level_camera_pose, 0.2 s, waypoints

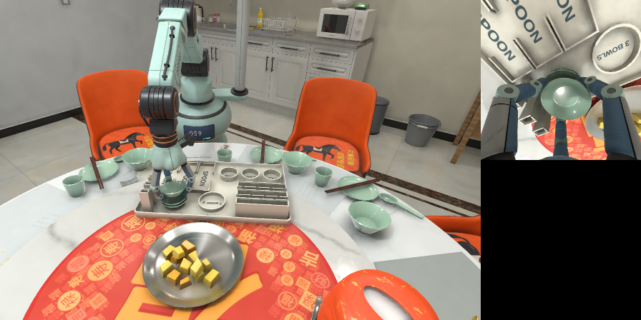R -179 474 586, 0 100 -1, 46 -1 -89, 48, tips 0 -31 146, 28 16 147, -28 16 147. Base. Camera 569, 1 54 84, 100 -2 0
R455619397500600499546499411048t500500500i500500500m500500500 B500500500

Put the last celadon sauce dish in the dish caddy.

R455618397500600499546499411056t500495500i504502500m496502500
